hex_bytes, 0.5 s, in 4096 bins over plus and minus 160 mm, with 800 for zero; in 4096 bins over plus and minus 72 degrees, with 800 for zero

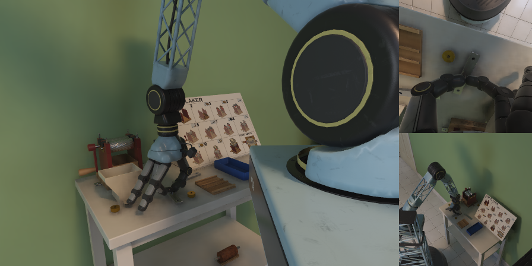R -95 336 721, 0 100 0, -69 0 -73, 0, tips 0 -13 159, 30 124 157, 0 9 161, -30 121 161. Base. Camera 1155, -1 22 98, 100 4 0

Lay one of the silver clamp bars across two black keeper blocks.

7FE7FF751800800800FFF8008867AD80076887480073377880076687D800800800
